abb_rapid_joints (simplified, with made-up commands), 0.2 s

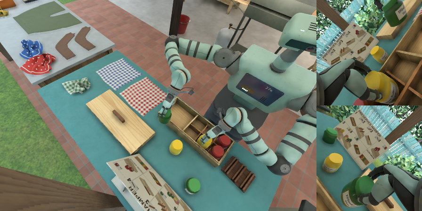R joints 43 85 -30 128 81 -79 76, 479 -289 968, 5 1 -100, 99 9 5, 48, tips 13 9 104, 18 70 106, 4 71 105. L joints 62 20 -61 120 67 -132 122, 412 -45 892, 7 -2 -100, -97 21 -7, 48, tips 12 -5 105, 18 -66 105, 4 -67 106. Torso joints 218. Base. Camera 843 -75 1646, -44 -33 -83, -68 73 7
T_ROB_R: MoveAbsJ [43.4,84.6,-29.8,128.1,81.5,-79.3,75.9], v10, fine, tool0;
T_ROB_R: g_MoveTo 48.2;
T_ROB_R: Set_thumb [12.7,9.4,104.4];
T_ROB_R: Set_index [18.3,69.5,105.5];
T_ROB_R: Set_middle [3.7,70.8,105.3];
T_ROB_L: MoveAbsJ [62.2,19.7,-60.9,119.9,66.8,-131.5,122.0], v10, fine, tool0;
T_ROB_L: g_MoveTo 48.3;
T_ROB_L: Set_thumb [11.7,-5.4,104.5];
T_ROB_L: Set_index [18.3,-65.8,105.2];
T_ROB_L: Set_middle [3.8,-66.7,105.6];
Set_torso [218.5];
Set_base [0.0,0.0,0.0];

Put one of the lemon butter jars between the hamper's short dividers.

T_ROB_R: MoveAbsJ [43.5,84.8,-29.8,128.2,81.6,-79.4,76.0], v10, fine, tool0;
T_ROB_R: g_MoveTo 33.4;
T_ROB_R: Set_thumb [16.8,49.6,91.3];
T_ROB_R: Set_index [16.9,42.0,99.4];
T_ROB_R: Set_middle [4.8,56.1,102.0];
T_ROB_L: MoveAbsJ [61.7,19.8,-61.5,119.8,65.6,-130.6,121.6], v30, fine, tool0;
T_ROB_L: g_MoveTo 33.4;
T_ROB_L: Set_thumb [16.7,-45.4,93.5];
T_ROB_L: Set_index [16.5,-39.9,98.1];
T_ROB_L: Set_middle [4.4,-51.4,101.5];
